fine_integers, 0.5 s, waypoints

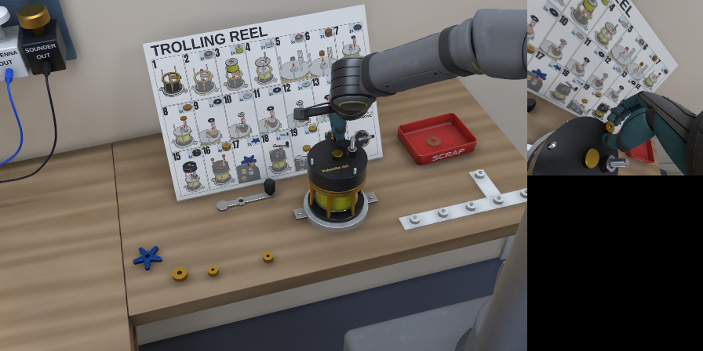R 533 75 961, 0 0 -100, 96 -29 0, 20, tips 10 22 104, 19 54 105, 5 56 105. Base. Camera -220 350 1658, 70 -13 -70, -23 -97 -6
53339,7453,96117,-25206,-18749,80,2048,990,2169,10383,1902,5380,10460,466,5574,10523,0,0,0

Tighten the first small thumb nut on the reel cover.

53343,7416,96141,-15035,-27581,-103,1174,1244,2831,10459,2007,5071,10552,547,5427,10559,3,-10,1
